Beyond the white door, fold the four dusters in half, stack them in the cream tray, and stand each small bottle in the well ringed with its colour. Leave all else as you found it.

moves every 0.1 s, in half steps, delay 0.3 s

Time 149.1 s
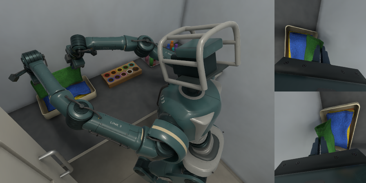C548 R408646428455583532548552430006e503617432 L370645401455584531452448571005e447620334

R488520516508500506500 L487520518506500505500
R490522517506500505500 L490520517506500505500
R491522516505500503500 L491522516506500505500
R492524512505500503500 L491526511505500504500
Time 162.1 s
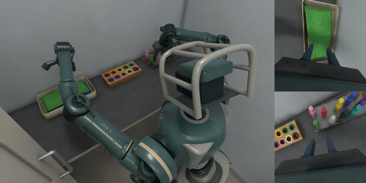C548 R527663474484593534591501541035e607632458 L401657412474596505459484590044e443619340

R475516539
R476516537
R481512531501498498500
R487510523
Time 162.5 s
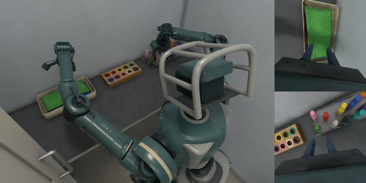C548 R524665478484593534591501541035e604633459 L401657411474596505459484590044e443619340

R490506517500500500500
hold
hold
R500500500
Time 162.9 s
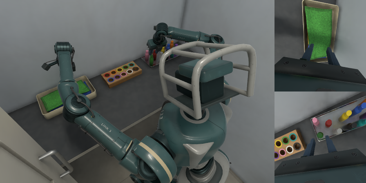C548 R519668486485593534591500542035e600633460 L401657411474596505459484590044e443619340

hold
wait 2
R499506502
R497512503
R498520504
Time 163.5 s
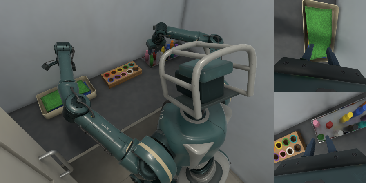C548 R518668487485593534591500542035e599633461 L401657411474596505459484590044e443619340

R497524505
R497526505
R497526503
R497522501502500501500
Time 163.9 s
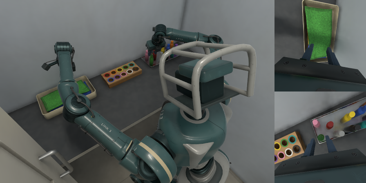C548 R518672488485593534591500542035e599634461 L401657411474596505459484590044e443619340

R500516500
hold
R500502500
R500500500500500500494
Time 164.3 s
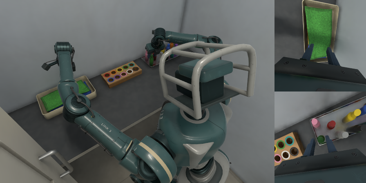C548 R517677489484593535591500542035e599636461 L401657411474596505459484590044e443619340

hold
hold
R500500500500500500494
hold
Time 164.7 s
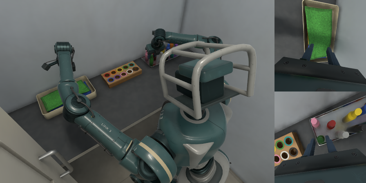C548 R517677489484593535591500542031e600636461 L401657411474596505459484590044e443619340

R500500500500500500494
hold
R500500500500500500494
hold
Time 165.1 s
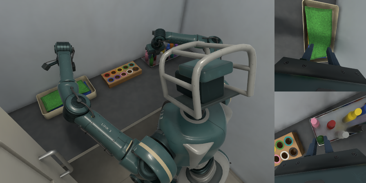C548 R517677489484593535591500541023e600636461 L401657411474596505459484590044e443619340

R500500500500500500494
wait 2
R500490500
R500480500
R498466499
R496458498498500499500e495480497
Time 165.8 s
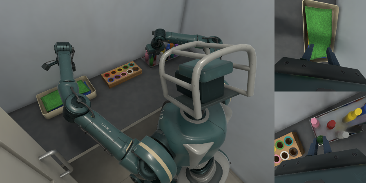C548 R517677489484593534591500541018e600636461 L401657411474596505459484590044e443619340

R485450493e481472498
R468450488
R451466482
R442482478
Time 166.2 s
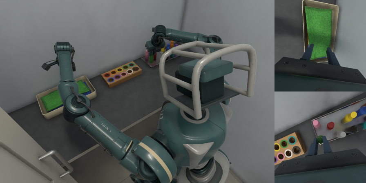C548 R517672489484593534591500541018e599633461 L401657411474596505459484590044e443619340

R437492475
R435498474
R437500475
R436500477
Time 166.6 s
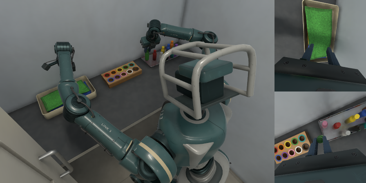C548 R508663485485593534591500541018e589628461 L401657411474596505459484590044e443619340

R434500476
R435500474
R437500475
R438504476
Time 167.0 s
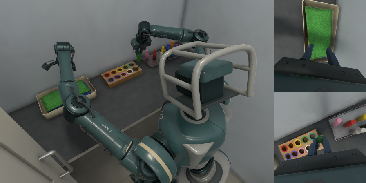C548 R495663480485593534591499541018e575626461 L401657411474596505459484590044e443619340

R447512480
R461518484499500502500
R477522492
R488520497
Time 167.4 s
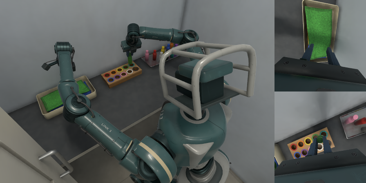C548 R480663474485593534591499541018e562625458 L401657411474596505459484590044e443619340

R496512498
hold
hold
hold
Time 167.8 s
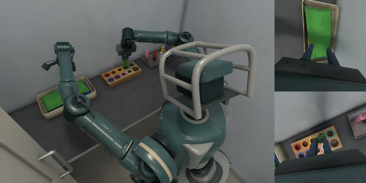C548 R474667472485593534591500541018e557626456 L401657412474596505459484590044e443619340

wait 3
R499500502
hold
R500500500
hold
hold
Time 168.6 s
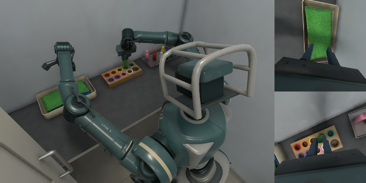C548 R474668472484593534591500541018e557627457 L401657411474596505459484590044e443619340

R501502503
R501506503500498500500
R501510503
R499512502
R500512500
R500510500
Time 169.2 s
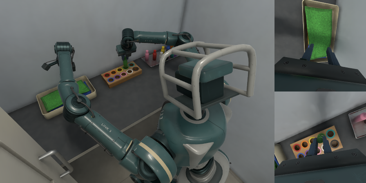C548 R474668473484593534591500541018e557627457 L401657411474596505459484590044e443619340

R500510500
R500510500
R500510500
R500510500
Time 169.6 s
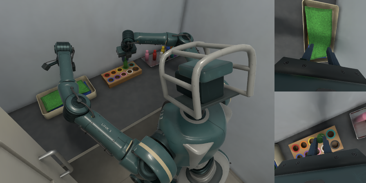C548 R474671473484593534591500542018e557628457 L401657411474596505459484590044e443619340

R500510500
R500510500e500496500
R500510500
R500510500
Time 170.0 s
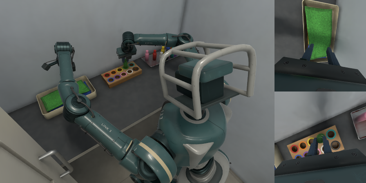C548 R474673473484593534591500542018e557629457 L401657411474596505459484590044e443619340

R500512500
R500500500
hold
R499500502
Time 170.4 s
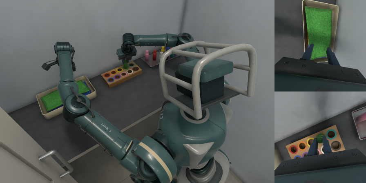C548 R474675473484593534591500542018e557629458 L401657411474596506459484590044e443619340

hold
hold
hold
R500500500502500501515
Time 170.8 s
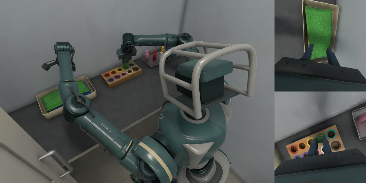C548 R474675473484593533591500542018e557629458 L401657411474596505459484590044e443619340

hold
hold
hold
hold
hold
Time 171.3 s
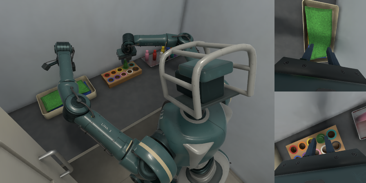C548 R474675473484593534591500542032e557629458 L401657411474596505459484590044e443619340

R500488500
R501476498499500497500
R506460496
R514454498500502500503
R538460509500504500500
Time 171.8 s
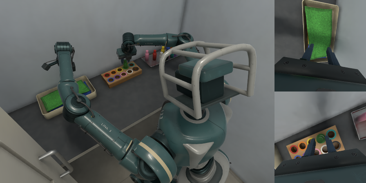C548 R474673473484593534591500542033e557628457 L401657412474596505459484590044e443619340

R564474518500506500500
R575488528500506500500
R578496531500508500500
R579500534500508500500
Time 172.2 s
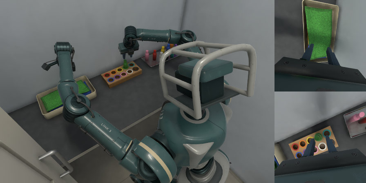C548 R480665474486593534591499540036e560625457 L401657411474596506459484590044e443619340

R579500534500506500500
R577500533500506500500
R577502533
R577502533501504498500
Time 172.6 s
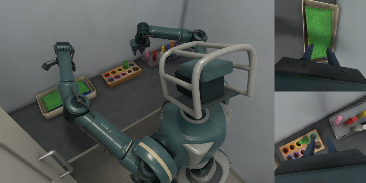C548 R495664480487593535593500536036e576626461 L401657411474596505459484590044e443619340

R579500534499506497500e564510494
R577500533498506499500e563510492
R577500533500506500500
R579502534
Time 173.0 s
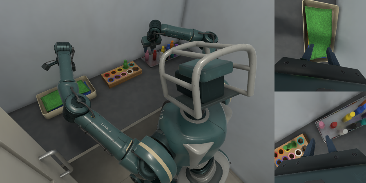C548 R511664487488593536594500533036e591629461 L401657411474596505459484590044e443619340

R578500536500506500500
R578500536500506500500
R576500535501506498500
R576502535501508498500
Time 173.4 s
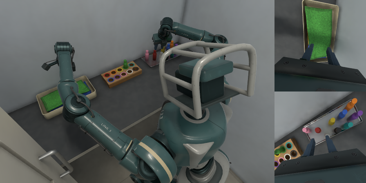C548 R528664494489593536596500529036e605633459 L401657411474596505459484590044e443619340

R574504536500510500500
R564508534
R550514530
R532518521
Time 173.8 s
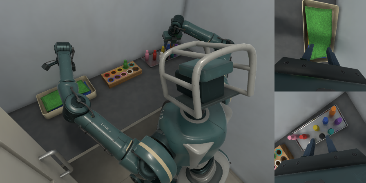C548 R547664503491593537597500524036e616637456 L401657411474596505459484590044e443619340

R516520512
R506512505
R502504501
hold
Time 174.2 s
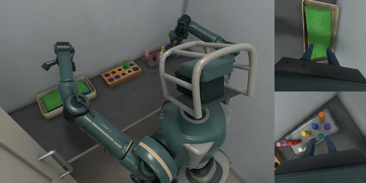C548 R556667509492593536598500522036e622641453 L401657411474596505459484590044e443619340

hold
hold
hold
R498500499
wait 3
R499506502
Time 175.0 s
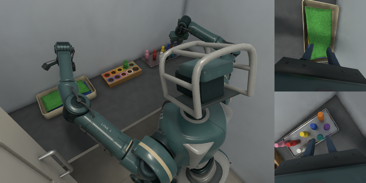C548 R557668509492593537598500522036e622641453 L401657411474596505459484590044e443619340

R498514504
R498520504500502500500
R496524505
R497526503
R498528504
